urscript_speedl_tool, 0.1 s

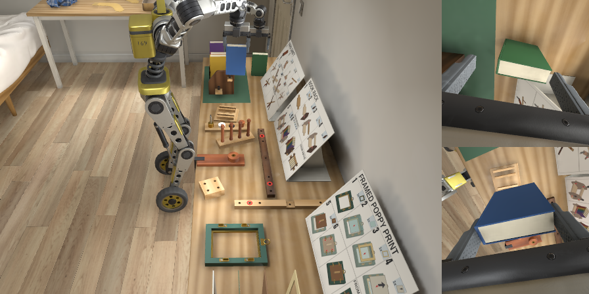R 73 694 1523, 0 100 0, 99 0 -10, 94. L 222 887 1983, 0 100 0, 99 0 -10, 110. Base. Camera 1068, 0 65 76, 100 0 0

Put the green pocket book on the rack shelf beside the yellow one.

speedl(in_tool([0.000, 0.000, 0.000, 0.00, 0.00, 0.00]), a=5) # right
rq_move(67) # right
speedl(in_tool([-0.048, 0.045, 0.015, 0.00, 0.00, 0.00]), a=5) # left
rq_move(0) # left
set_base([0.000, 0.000, 0.00])
